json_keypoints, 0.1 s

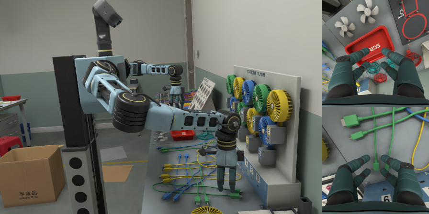R 488 -367 846, 0 0 -100, 32 95 0, 22, tips 19 -19 131, 19 20 131, -19 20 131, -19 -20 131. L 373 321 963, 0 0 -100, 48 88 0, 25, tips 18 21 131, 19 -20 131, -19 -21 131, -19 21 131. Base. Camera 302 -1109 1288, -2 98 -22, 100 0 -7
{"right": {"points": [488.4, -367.4, 965.5, 481.4, -387.6, 845.6, 494.8, -347.4, 845.5], "thumb": [18.6, -19.1, 130.9], "index": [18.6, 19.5, 131.4], "middle": [-18.6, 19.5, 131.4], "ring": [-18.6, -19.5, 131.4]}, "left": {"points": [372.7, 320.8, 1083.2, 383.4, 340.4, 963.2, 361.7, 301.2, 963.2], "thumb": [18.4, 20.5, 131.3], "index": [18.6, -20.5, 131.3], "middle": [-18.6, -20.9, 130.8], "ring": [-18.6, 20.6, 130.9]}, "base": [0.0, 0.0, 0.000]}

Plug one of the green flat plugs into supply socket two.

{"right": {"points": [488.5, -367.4, 957.9, 481.7, -387.6, 838.0, 494.4, -347.4, 837.9], "thumb": [18.6, -19.5, 131.2], "middle": [-18.6, 19.4, 131.4]}, "left": {"points": [372.7, 320.5, 1083.2, 383.6, 340.6, 963.2, 361.6, 300.7, 963.2], "thumb": [18.4, 20.7, 131.3], "index": [18.6, -20.7, 131.3], "middle": [-18.6, -21.4, 130.9], "ring": [-18.6, 21.1, 131.0]}, "base": [0.0, 0.2, 0.000]}
